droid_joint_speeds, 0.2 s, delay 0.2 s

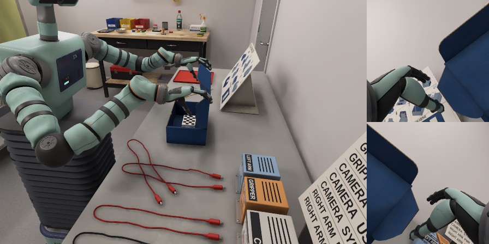R joints 52 50 -32 111 25 -70 86, 641 -181 197, 67 14 -73, 74 -7 67, 75, tips 12 -4 105, 18 83 106, 4 83 105. L joints 51 46 -31 110 24 -71 84, 643 167 197, 67 -16 -73, -74 -7 -67, 63, tips 13 -4 106, 18 -79 107, 3 -81 105. Torso joints 224. Base. Camera 655 -860 532, -8 86 -50, 99 10 1

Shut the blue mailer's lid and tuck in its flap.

[0.10, 0.00, -0.16, -0.21, -0.25, 0.45, -0.30, 0.07, 0.000, 0.000, 0.000, 0.000, 0.000, 0.000, 0.000, 0.000, 0.000, 0.11, 0.03, -0.17, -0.22, -0.22, 0.49, -0.30, 0.07, 0.000, 0.000, 0.000, 0.000, 0.000, 0.000, 0.000, 0.000, 0.000, 0.000, 0.000, 0.000, 0.00]
